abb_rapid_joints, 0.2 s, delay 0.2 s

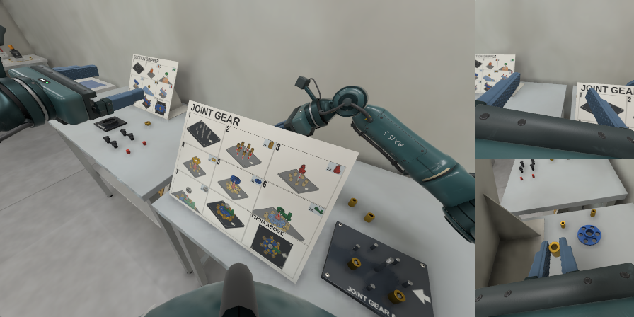R joints 63 41 -48 97 -94 64 -17, 562 -96 1027, 38 70 -61, 88 -48 0, 17. L joints 27 77 -4 135 -129 40 26, 482 256 1191, 92 -38 -7, -38 -88 -27, 110. Torso joints 358. Base. Camera 115 0 1296, 77 0 -64, 1 -100 0
T_ROB_R: MoveAbsJ [63.1,41.2,-48.1,97.3,-93.8,63.8,-17.3], vmax, fine, tool0;
T_ROB_R: g_MoveTo 16.8;
T_ROB_L: MoveAbsJ [27.1,76.6,-4.4,134.6,-129.1,39.6,25.9], vmax, fine, tool0;
T_ROB_L: g_MoveTo 110.0;
Set_torso [357.9];
Set_base [0.0,0.0,0.0];

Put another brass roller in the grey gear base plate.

T_ROB_R: MoveAbsJ [64.4,55.7,-42.5,109.1,-91.0,68.9,-6.3], vmax, fine, tool0;
T_ROB_R: g_MoveTo 0.7;
T_ROB_L: MoveAbsJ [27.1,76.6,-4.4,134.7,-129.1,39.6,25.9], vmax, fine, tool0;
Set_base [-0.2,0.1,0.0];
